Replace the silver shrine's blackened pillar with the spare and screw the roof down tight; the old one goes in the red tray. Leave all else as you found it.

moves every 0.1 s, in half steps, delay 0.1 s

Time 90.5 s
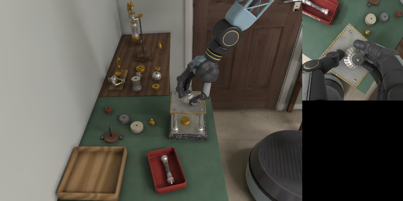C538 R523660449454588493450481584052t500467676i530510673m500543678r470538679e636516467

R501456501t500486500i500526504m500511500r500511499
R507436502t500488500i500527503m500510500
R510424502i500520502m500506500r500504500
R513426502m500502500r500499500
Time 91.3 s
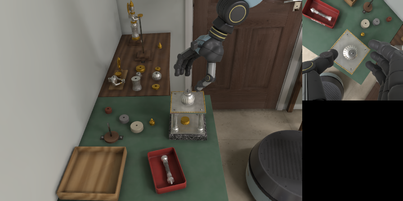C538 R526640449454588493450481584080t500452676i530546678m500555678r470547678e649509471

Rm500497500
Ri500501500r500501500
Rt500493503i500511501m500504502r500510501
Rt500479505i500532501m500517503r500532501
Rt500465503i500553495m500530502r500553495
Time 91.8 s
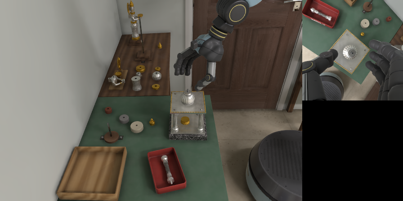C538 R526640450454588493450481584079t500450676i530548678m500553678r470548678e649509471

Rt500463498i500558485m500532498r500558485
Rt500474496i500543482m500523497r500543482
Rt500486496i500521488r500522487
Ri500515489r500514489
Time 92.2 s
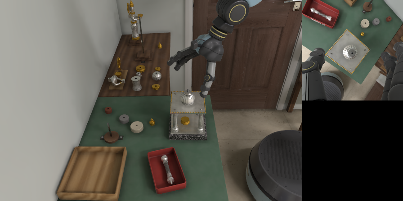C538 R526640450454588493450481584149t500414678i530610668m500586679r470610668e649509471

Rt500496499r500509493
R496500501499500499500t500499499m500498500
R481506503499502496500t500504500i500502498m500494500
R460512509500502494500t500509500m500492500
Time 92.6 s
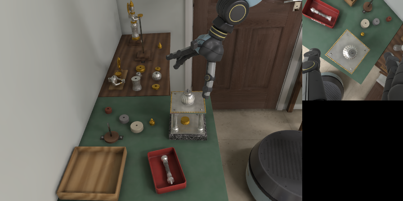C538 R526640450454588493450481584152t500408676i530624658m500591678r470624658e649509471

R430520511502502490500t500510500m500490500
R408526517501502486500t500510499m500490499
R394534522501504483500t500509499m500489499
R391540522501504480500t500507499m500490499
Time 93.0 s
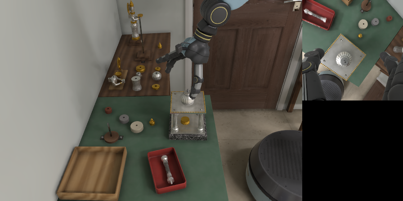C538 R513643452460592494450484585136t500419677i530622659m500578678r470625657e636516469

R400550520503504479500t500506500m500490500e382582509
R410558519503504479500t500506500m500489500e383586531
R424568520501504477500t500507500m500488501e390590536
R437574516501506477500t500508500m500488501e399596525
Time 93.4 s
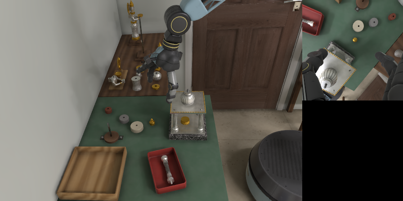C538 R493654456475597497451490586116t500426676i530622659m500566678r470625657e612532470

R454586511501506477500t500508499m500488500e410598516
R474600510502506475500t500509500m500489500e420602507
R490598506501504477500t500509500m500489500e436592500
R497584503501502486500t500509500m500489500
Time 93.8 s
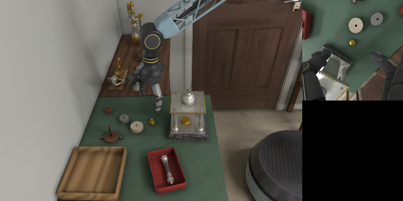C538 R483671459493600499453498588093t500435676i530622659m500551678r470625657e592553474

R503554500502500493500t500509500m500488500
R503522500t500510500m500488500
R500504500500500500500t500510500m500489500
R500498500t500510500m500495500
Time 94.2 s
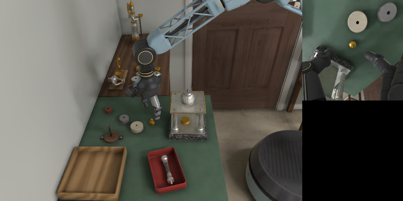C538 R483684460501600500454500589070t500445676i530622659m500538678r470625657e586563473

Rt500511500m500496500
Rt500511500
R500502500t500512500m500496500
R501512501t500512500
